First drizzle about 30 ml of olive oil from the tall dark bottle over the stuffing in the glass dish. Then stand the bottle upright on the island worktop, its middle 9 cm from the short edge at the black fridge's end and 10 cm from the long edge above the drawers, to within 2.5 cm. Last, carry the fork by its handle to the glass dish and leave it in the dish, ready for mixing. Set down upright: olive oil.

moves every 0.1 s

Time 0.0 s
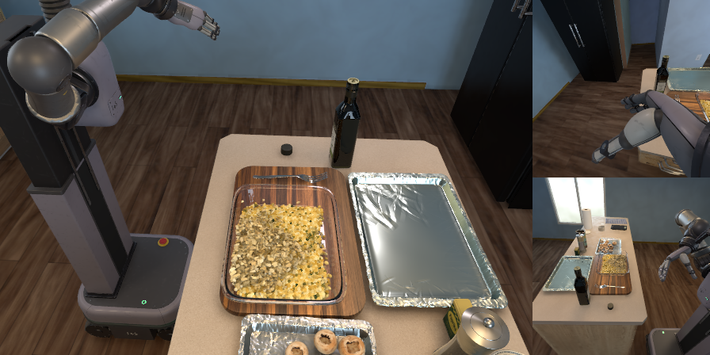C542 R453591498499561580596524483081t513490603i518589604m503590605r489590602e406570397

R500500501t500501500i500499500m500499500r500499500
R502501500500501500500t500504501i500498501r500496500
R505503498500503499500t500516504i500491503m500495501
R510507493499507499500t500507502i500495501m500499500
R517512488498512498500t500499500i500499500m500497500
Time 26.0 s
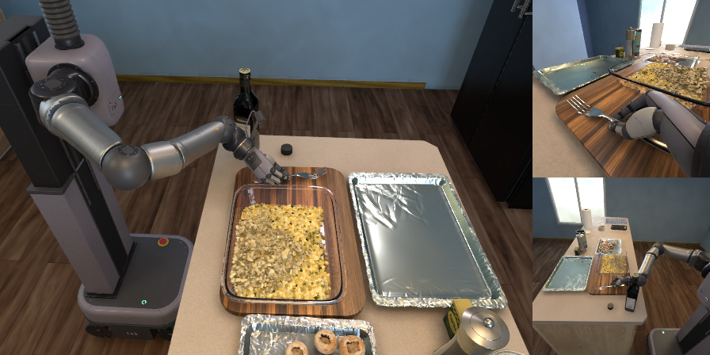C542 R510667438572566519526500403000t514532605i514548606m505537562r491534555e429623394

Rt500518493i503482492r500500497
Rm500500497r500500498
Rt500514494i502487494r500500498
Rm500500497r500500498
Rt500514494
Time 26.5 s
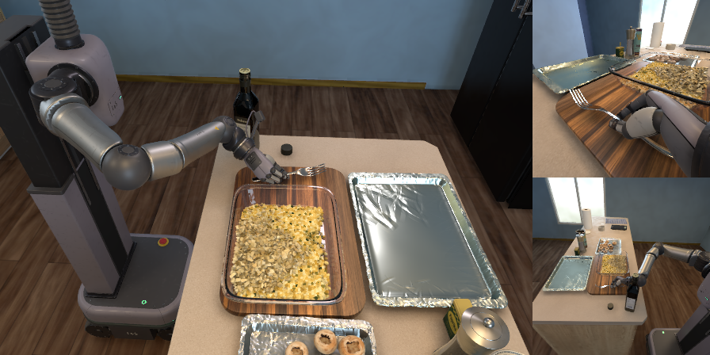C542 R510668438572567520526500404000t515535604i514543604m505537558r492534551e429623395

Rm500500497r500501498
R500500500r500501498
R500498500m500500498
R500494500m500500498r500501498
R500489499t499511495i502490495
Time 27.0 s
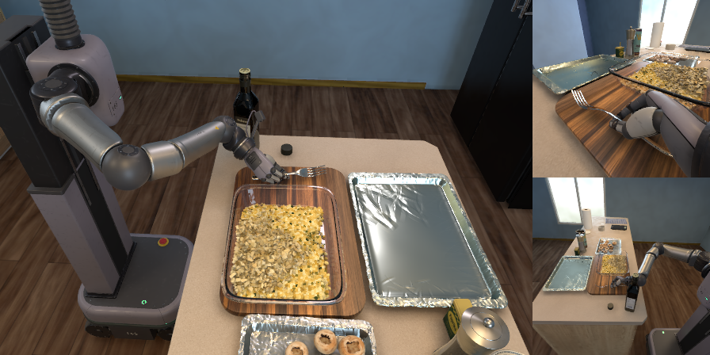C542 R510668438572567520526500403000t515536604i514543604m505537555r492535548e429623394

R500480498t499509497i501492497m500501498
R499473496t499504499i501496499
R499465493
R499460490t500505498i501495498
R498460489t500506498i501494498
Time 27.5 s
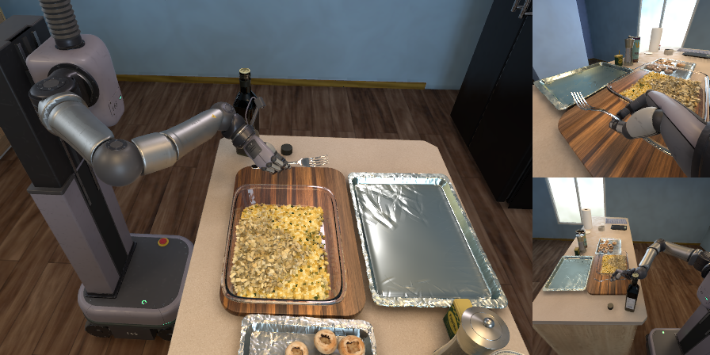C542 R510654435572567520526500403000t514535604i514544605m505538553r492536547e426617392

R498464490t500508497i501493497
R499472493t500509497i501491497
R499480496t500511496i501489496
Rt501512495i502488495
R499495500t501514494i503486493
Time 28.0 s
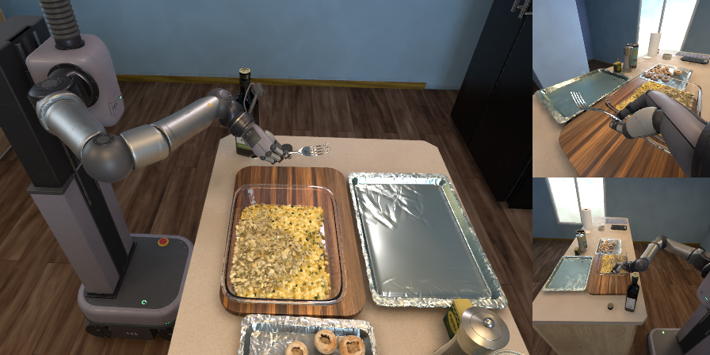C542 R510645432572567520526500403000t513535604i514543605m505538553r492536547e424613389

hold
Rt501515494i503486493
hold
R500499500
R499499495500498501500e496504497
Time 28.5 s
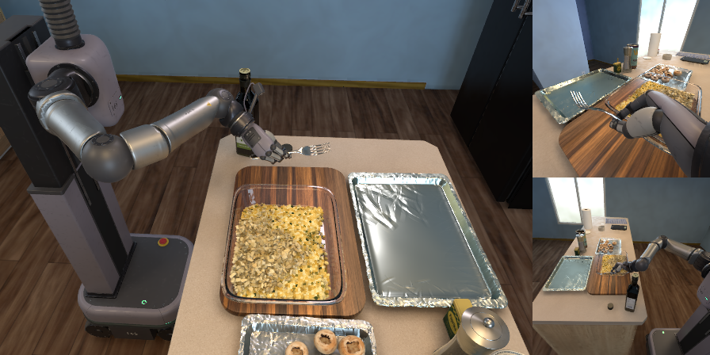C542 R510645432572567520526500403000t513536604i514543604m505538553r492536547e424613389

R498499488499496502500
R497499474498493503500
R496499461497490504500
R496498448497486506500t501510496i502491496
R495498440497484507500
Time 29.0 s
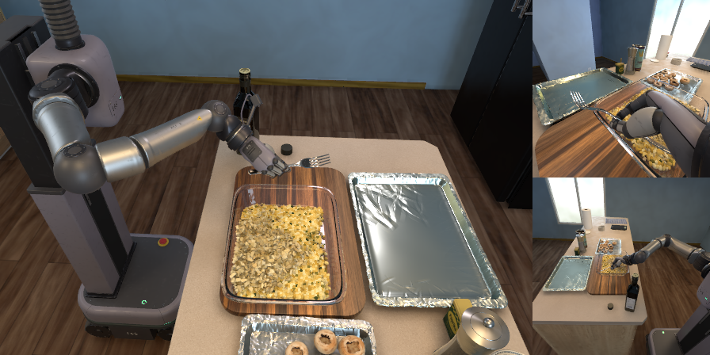C542 R509645417564572527540499408000t513536604i514543605m505538553r492536547e414613382

R495499436496483508500
R495502437496484507500i501490496
R495507442497485506500
R495513447497488505500
R496520455498491503500
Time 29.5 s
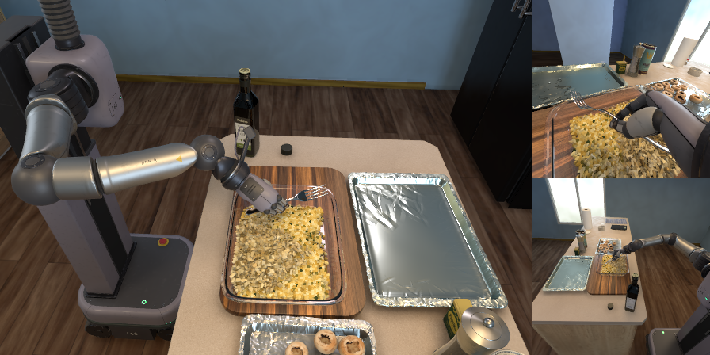C542 R507648391550579536559500419000t513536604i514544605m505538553r492536547e398613375

R497526462498495502500
R497530470
R498529478499499501500
R498525486
R498519493t500507497i501492497
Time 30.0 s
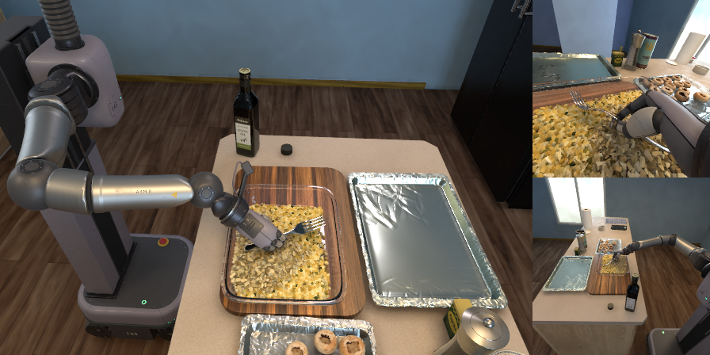C542 R506660380547580537562500421000t513536604i514544605m505538553r492536547e396616375

R499513498t500502499i500497499
R500507500t500499500i500501500
R500503501t500498500i500502500
Rt500497500i499503500
Rt500496500i499504500
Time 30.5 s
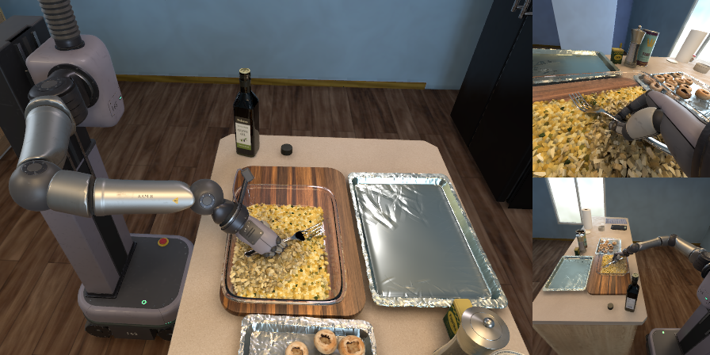C542 R506663379547580537562500421000t513533604i514546605m505538553r492536547e396616375

Rt500489500i499511500m500498503r500499504
Rm500499503r500498505
Rt500492500m500499506r500498506
Rr500499505
Ri500502500
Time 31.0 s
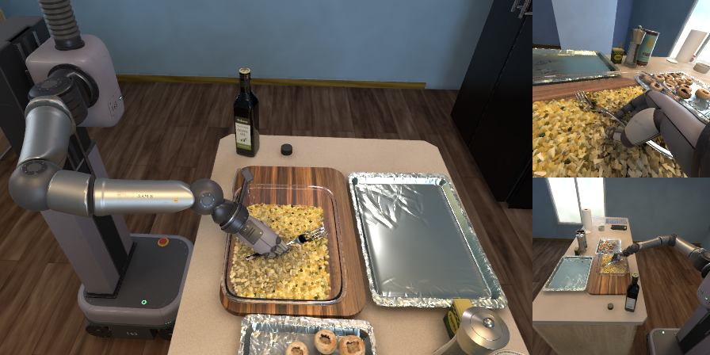C542 R506663379547580537562500421012t513522604i513557605m505536559r492534554e396616375

R499498501m500500502r500500502
R499497501m500500502
R499493501
R499489501m500500502
R498483499501500499500
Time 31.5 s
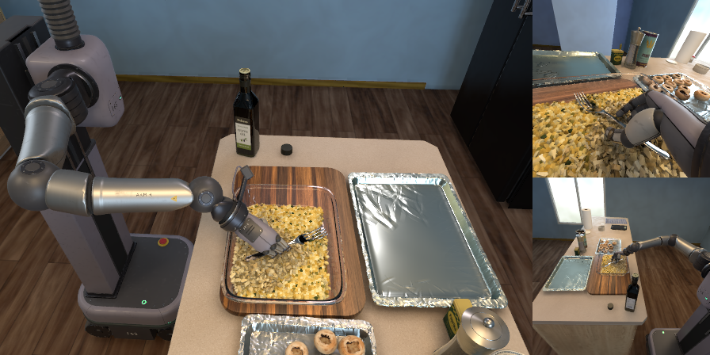C542 R506661379547580537562500421013t513522604i513558605m505536561r492534555e396616375

R495477497502500498500t500497500i500502500
R490470493503500495500t500489500i500510500m500501501
R484464490505500493500t500481500i500518500
R479459486506500491500t500475500i500524500
R476455483508500490500t500479499i500519499
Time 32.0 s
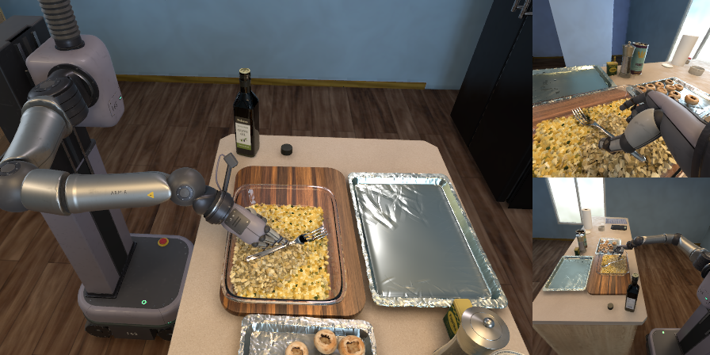C542 R501649376553575541561500421039t513504604i513576606m505537562r492534555e388615373

R476456482508500490500t500485499i500513498
R477459484507500491500
R482467488506500492500
R487476492504500494500
R492486495
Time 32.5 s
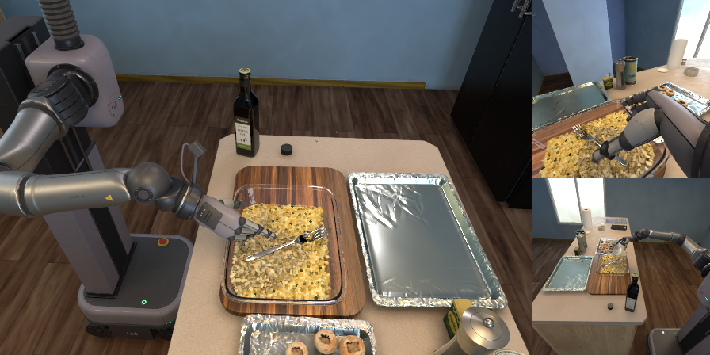C542 R492632369562562548561500421060t513490603i513589604m505537562r492534555e377616372

hold
hold
R500499501
hold
hold
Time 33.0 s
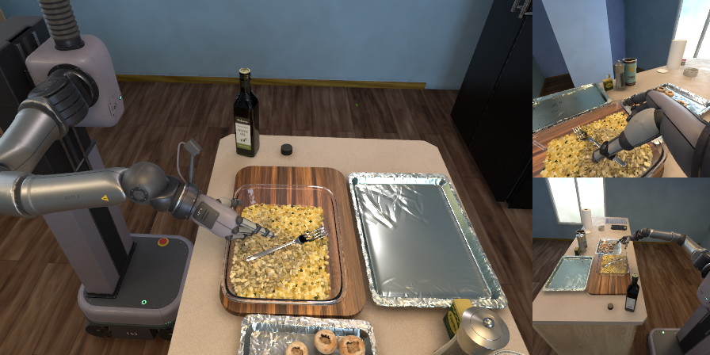C542 R492631368562562548561500421060t513490603i513589604m505537562r492534555e376617372

hold
hold
hold
hold
hold
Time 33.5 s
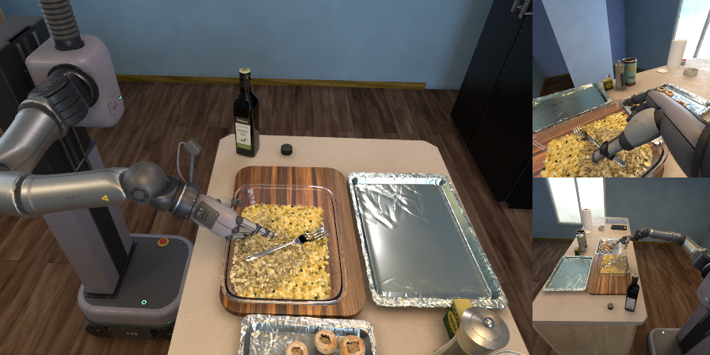C542 R492631368562562548561500421060t513490603i513589604m505537562r492534555e376617372

hold
hold
hold
hold
hold
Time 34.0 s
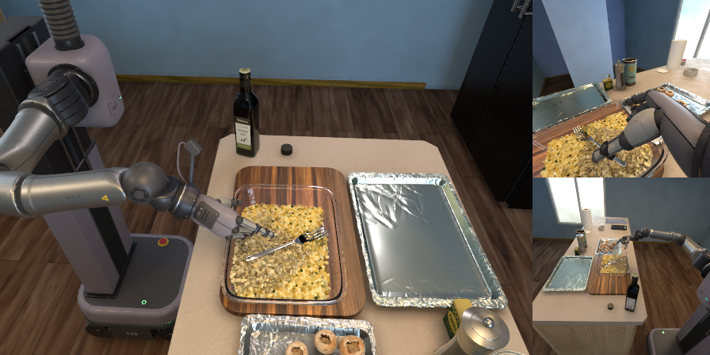C542 R492631368562562548561500421060t513490603i513589604m505537562r492534555e376617372

hold
hold
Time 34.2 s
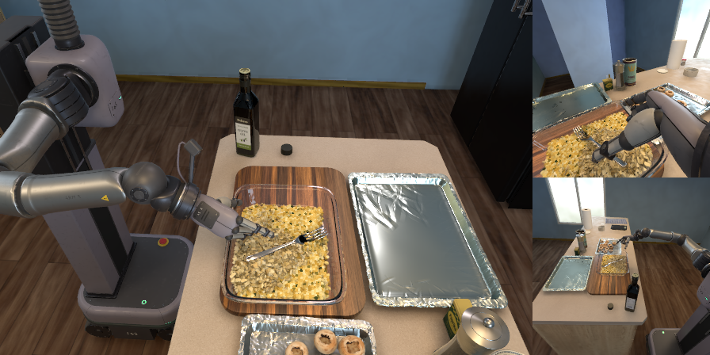C542 R492631368562562548561500421060t513490603i513589604m505537562r492534555e376617372

hold
hold
hold
hold
hold
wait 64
done
